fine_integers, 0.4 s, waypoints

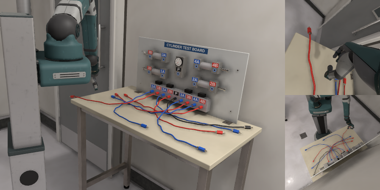R 322 487 911, 23 -8 -97, 17 98 -4, 20, tips 17 23 106, 17 71 108, 6 43 75. Base. Camera -115 -1030 1396, 42 85 -31, 90 -43 5
32237,48707,91076,2420,28938,-909,1971,1703,2250,10609,1684,7129,10757,619,4313,7451,0,0,0

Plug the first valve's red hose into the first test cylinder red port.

31909,47971,90852,8123,30166,1303,1956,1707,2241,10610,1687,7121,10762,610,4377,7422,12,0,-5
